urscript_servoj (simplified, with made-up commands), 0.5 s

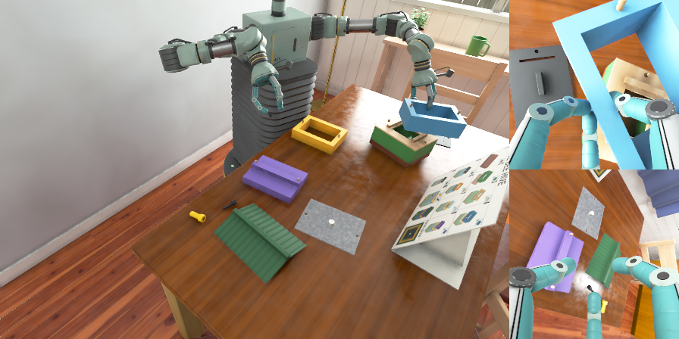R joints 107 70 -85 135 -149 100 -83, 504 -325 278, 76 -7 -64, 28 -87 42, 50, tips 0 -33 146, 28 17 146, -28 17 146. L joints 103 47 -100 86 -126 81 -17, 663 328 178, 49 5 -87, 71 -59 38, 16, tips 0 25 146, 8 -8 142, -6 -10 142. Torso joints 259. Base. Camera 1231 -853 807, -62 39 -68, 51 86 3
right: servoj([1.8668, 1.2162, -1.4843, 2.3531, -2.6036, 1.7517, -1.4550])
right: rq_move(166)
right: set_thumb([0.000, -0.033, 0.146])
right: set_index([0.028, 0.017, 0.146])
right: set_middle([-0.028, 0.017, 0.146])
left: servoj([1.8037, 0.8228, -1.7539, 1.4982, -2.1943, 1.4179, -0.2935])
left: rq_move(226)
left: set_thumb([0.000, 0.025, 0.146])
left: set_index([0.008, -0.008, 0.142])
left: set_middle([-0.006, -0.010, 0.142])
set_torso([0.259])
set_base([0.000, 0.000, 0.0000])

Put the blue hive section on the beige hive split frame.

right: rq_move(165)
right: set_thumb([0.000, -0.033, 0.147])
right: set_index([0.029, 0.017, 0.147])
right: set_middle([-0.029, 0.017, 0.147])
left: servoj([1.7503, 0.8590, -1.6892, 1.4151, -1.9441, 1.2786, -0.8380])
left: rq_move(252)
left: set_thumb([0.001, 0.001, 0.134])
left: set_index([0.007, 0.008, 0.136])
left: set_middle([-0.013, 0.003, 0.141])
